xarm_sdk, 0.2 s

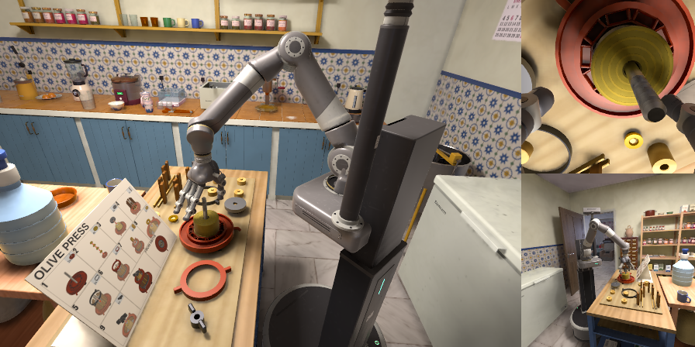R 405 359 157, -4 2 -100, -15 99 2, 106, tips 0 -66 176, 30 113 166, 0 63 178, -30 113 167. Base. Camera -355 738 758, 66 -56 -49, -63 -77 3
arm.set_servo_cartesian([404.6, 359.1, 157.4, 178.8, -2.0, -171.1])
arm.set_gripper_position(592)
arm.move_thumb(0.0, -66.1, 176.0)
arm.move_index(30.3, 113.4, 166.5)
arm.move_middle(0.0, 63.2, 178.4)
arm.move_ring(-30.3, 112.6, 166.7)
base.move(0.0, 0.0, 0.0)

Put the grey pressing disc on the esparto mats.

arm.set_servo_cartesian([439.8, 318.7, 148.2, 179.1, -6.4, -181.2])
arm.set_gripper_position(606)
arm.move_thumb(0.0, -66.7, 175.7)
arm.move_index(30.3, 119.8, 161.6)
arm.move_middle(0.0, 65.0, 178.4)
arm.move_ring(-30.3, 123.5, 158.0)
base.move(0.2, 0.0, 0.0)
